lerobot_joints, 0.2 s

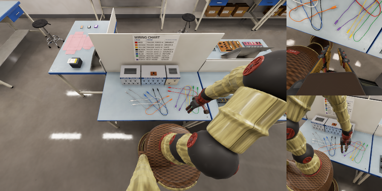R joints 35 -3 43 119 -2 22 -55, 316 -206 265, -1 -1 -100, 37 -93 0, 26. Torso joints 413. Base. Head 0 63. Camera 38 189 1084, 45 0 -89, 0 -100 0
{"j1.pos": 35.4, "j2.pos": -3.2, "j3.pos": 42.9, "j4.pos": 119.0, "j5.pos": -1.8, "j6.pos": 21.5, "j7.pos": -55.4, "grip.pos": 20, "t1.pos": 413.3, "forward.pos": 0.0, "left.pos": 0.0, "turn_left.pos": 0.0, "pan.pos": -0.1, "tilt.pos": 63.2}

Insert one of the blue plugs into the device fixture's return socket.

{"j1.pos": 27.7, "j2.pos": 0.0, "j3.pos": 44.2, "j4.pos": 116.6, "j5.pos": 0.1, "j6.pos": 19.3, "j7.pos": -52.4, "grip.pos": 20, "t1.pos": 413.2, "forward.pos": 0.0, "left.pos": 0.0, "turn_left.pos": 0.0, "pan.pos": -0.1, "tilt.pos": 63.2}
